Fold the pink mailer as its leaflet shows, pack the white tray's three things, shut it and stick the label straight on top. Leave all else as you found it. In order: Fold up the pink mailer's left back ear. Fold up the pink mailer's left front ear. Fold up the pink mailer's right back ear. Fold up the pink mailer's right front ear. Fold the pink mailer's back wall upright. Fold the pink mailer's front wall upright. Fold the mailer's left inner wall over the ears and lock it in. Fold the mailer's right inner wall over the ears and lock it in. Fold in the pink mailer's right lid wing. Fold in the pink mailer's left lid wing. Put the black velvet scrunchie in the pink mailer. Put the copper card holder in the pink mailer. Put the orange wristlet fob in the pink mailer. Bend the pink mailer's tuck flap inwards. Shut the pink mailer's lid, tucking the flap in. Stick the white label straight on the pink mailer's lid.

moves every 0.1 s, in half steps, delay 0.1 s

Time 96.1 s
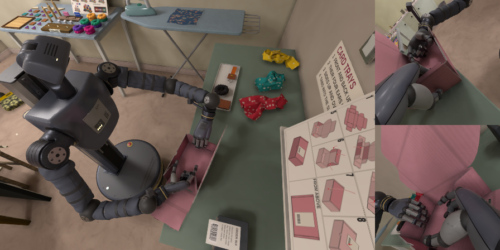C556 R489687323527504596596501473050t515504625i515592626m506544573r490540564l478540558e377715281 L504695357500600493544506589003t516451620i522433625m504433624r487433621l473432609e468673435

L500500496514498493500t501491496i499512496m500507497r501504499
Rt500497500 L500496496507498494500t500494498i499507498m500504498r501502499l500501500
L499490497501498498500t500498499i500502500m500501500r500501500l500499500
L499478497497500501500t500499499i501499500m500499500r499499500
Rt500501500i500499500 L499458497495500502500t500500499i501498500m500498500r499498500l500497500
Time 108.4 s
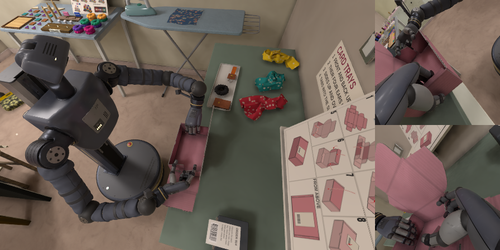C556 R488684321526503596597499474040t521509625i518584627m506544573r490541565l479539559e378714279 L495694375504600499534500594008t515461624i521438626m504439625r487436621l472441609e462676455

Rt497535491i501466490m500500497r500500497l501500497 L504502500
Rt496511497i499489496m500500497r500500497
R501516503t496478505i495522505m500500504r500500502l500500502
Rt497470505i497535504r500499503l500500502
Rt498470503i495543501m500500504 Ll500501500
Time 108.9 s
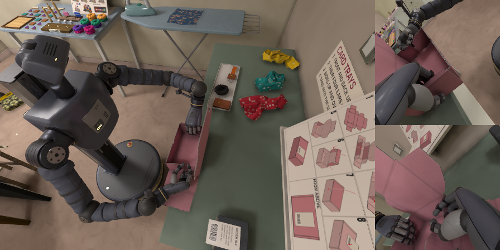C556 R488684321526504597597499474007t517531622i518564624m506543572r490540563l479539557e378714279 L495694375503600499534500594009t516462624i521438626m504438625r487436621l472441609e462676455

R503520499t496474501i494536497r500500502l500500502
Rt494478500i491526495
Rt492480499i490514495 Lt499499500
R503502497500500500500t490483498i490507496
Rt488485498i490501498
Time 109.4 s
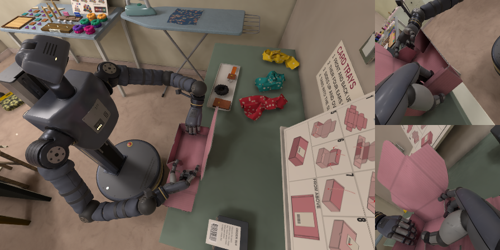C556 R488683322526503597597498474051t522507625i518602624m506543574r490540566l479539559e378714280 L495694375503600499534500594008t516461624i521438626m504438625r487436621l472442609e462676455

Rt489489497i493497499
Rt489494498i495494500
Rt488497499i496493501
R502516496t488500499i497492501
R500530496500500506500t488502499i498492501
